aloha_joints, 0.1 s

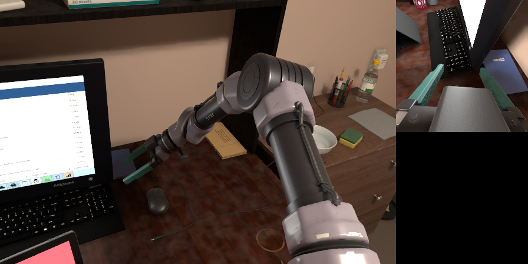R joints 67 67 18 75 34 55 -140, 765 -594 151, 69 34 -64, 45 -89 2, 80. Camera 368 119 863, 21 -79 -57, -95 -31 7
[1.175, 1.178, 0.314, 1.301, 0.602, 0.963, -2.445, 1.00]

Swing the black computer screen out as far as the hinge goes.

[1.160, 1.205, 0.305, 1.250, 0.589, 0.980, -2.430, 1.00]
